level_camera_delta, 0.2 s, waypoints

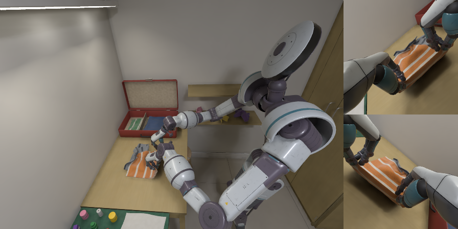R -164 958 945, 2 100 1, -99 3 -10, 0, tips 22 47 153, 35 64 155, 5 62 153. L -177 957 752, 3 100 0, 96 -3 -27, 0, tips 24 -44 154, 32 -64 155, 6 -61 152. Base. Camera 1056, -3 56 83, 100 6 0

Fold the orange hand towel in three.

R483487502500500501501t502528488i494482492m501492496 L483487501500500501500t501471488i497518492m500505497 B500500500
